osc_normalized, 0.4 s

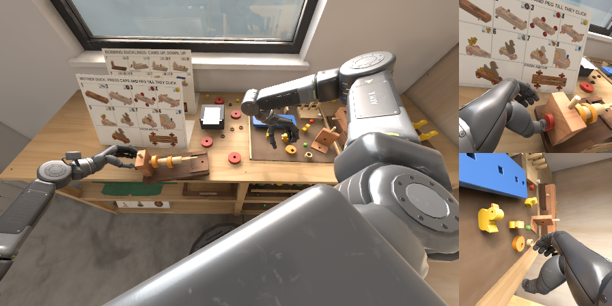R 311 -418 88, -65 0 -76, -4 -100 2, 64, tips 15 7 124, 21 86 126, 4 86 126, -12 87 122, -28 89 109. L 522 152 65, -23 -71 -66, -95 30 0, 41, tips 15 -19 125, 21 -75 125, 4 -75 125, -12 -75 122, -27 -77 110. Base. Head -27 55. Camera 66 -32 602, 49 -26 -83, -46 -89 1

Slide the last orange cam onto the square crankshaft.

[-0.087, -0.299, -0.173, -0.049, 0.096, -0.059, -0.34, 0.000, 0.000, 0.000, 0.000, 0.000, 0.000, 0.000, 0.000, 0.000, 0.000, 0.000, 0.000, 0.000, 0.000, 0.000, 0.000, 0.000, 0.000, 0.000, 0.000, 0.000, 0.15, -0.003, 0.001, -0.007, 0.000, 0.000, 0.000, 0.000, 0.000, 0.000, 0.000, 0.000, 0.000, 0.000, 0.000, 0.000, 0.000, 0.000, 0.000, 0.000, 0.000]
